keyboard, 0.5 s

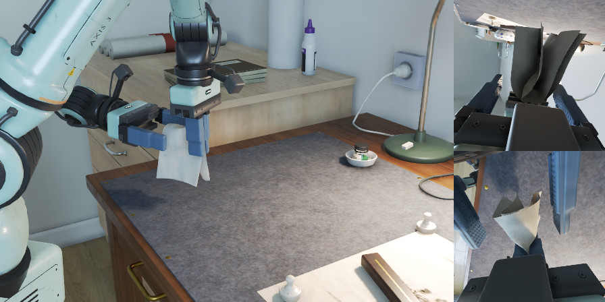R -61 347 892, 0 100 0, 47 0 88, 7. L -101 321 904, 88 11 -47, 47 0 88, 94. Camera 464, -1 37 93, 100 3 0

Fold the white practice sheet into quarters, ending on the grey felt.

R> x2 L> d3 f6 w5 x44
